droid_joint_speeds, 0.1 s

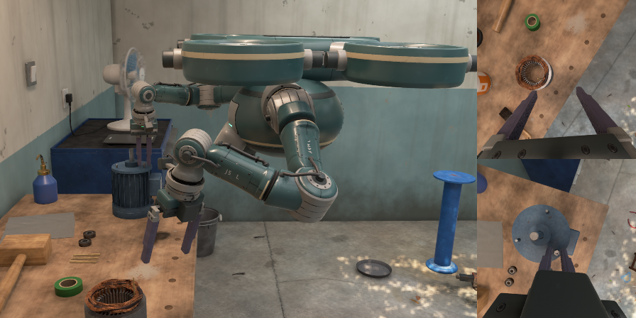R joints 71 47 -66 86 65 -103 112, 397 -295 181, 5 -19 -98, -98 -20 -1, 17. L joints -14 60 28 118 76 -97 141, 277 348 178, 24 -19 -95, -80 -59 -8, 80. Torso joints 688. Camera 201 1247 612, -6 -96 -26, -100 6 2

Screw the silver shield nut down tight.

[-0.13, 0.18, 0.22, -0.12, 0.33, 0.18, -0.24, 0.79, -0.01, -0.01, 0.01, 0.01, 0.00, -0.01, 0.00, 0.00, 0.000]
